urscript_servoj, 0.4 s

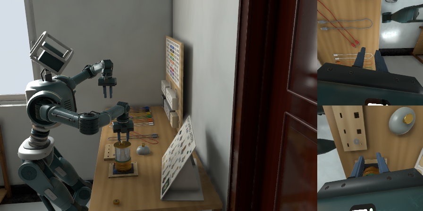R joints 87 45 -90 109 -89 82 -34, 428 -147 114, -2 13 -99, 99 13 0, 34. L joints 109 60 -80 123 112 -106 142, 340 231 281, 0 0 -100, -97 26 0, 27. Torso joints 367. Base. Camera 440 -1783 805, 11 95 -29, 99 -12 -1
servoj([1.5141, 0.7878, -1.5728, 1.9025, -1.5457, 1.4337, -0.5903]) # right
rq_move(177) # right
servoj([1.8950, 1.0455, -1.4042, 2.1495, 1.9635, -1.8501, 2.4827]) # left
rq_move(193) # left
set_torso([0.367])
set_base([0.000, 0.000, 0.0000])

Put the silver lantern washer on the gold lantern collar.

servoj([1.4432, 0.6535, -1.6835, 2.0180, -1.7377, 1.4326, -0.4820]) # right
servoj([1.8940, 1.0451, -1.4045, 2.1499, 1.9626, -1.8490, 2.4829]) # left
set_base([0.000, 0.000, -0.0001])
